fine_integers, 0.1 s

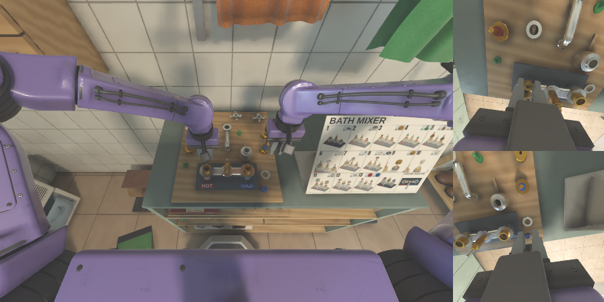R 425 -162 163, 0 0 -100, 0 -100 0, 18. L 433 71 117, 1 0 -100, 0 -100 0, 21. Base. Head 0 57. Camera 120 0 628, 54 0 -84, 0 -100 0
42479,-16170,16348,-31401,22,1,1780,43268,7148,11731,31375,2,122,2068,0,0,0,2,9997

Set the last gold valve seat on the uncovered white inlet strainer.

42493,-16179,16362,-31402,16,-29,1780,39665,7237,12446,31403,12,-33,947,6,0,-3,0,9996
